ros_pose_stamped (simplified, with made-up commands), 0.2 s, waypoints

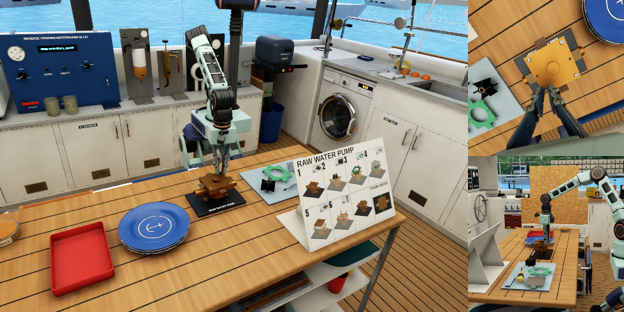R 501 -218 113, 1 0 -100, -21 -98 0, 13. Base. Camera 1385 -662 745, -75 43 -50, 47 88 5
pose: {position: {x: 0.5013, y: -0.2175, z: 0.1129}, orientation: {x: 0.994, y: -0.106, z: 0.003, w: 0.001}}
gripper: {position: 0.0128}
base: {forward: 0.0000, left: 0.0000, turn_left: 0.000}

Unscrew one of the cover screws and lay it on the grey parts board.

pose: {position: {x: 0.5013, y: -0.2176, z: 0.1134}, orientation: {x: 0.976, y: -0.216, z: 0.003, w: 0.001}}
gripper: {position: 0.0226}
base: {forward: -0.0001, left: 0.0001, turn_left: 0.000}
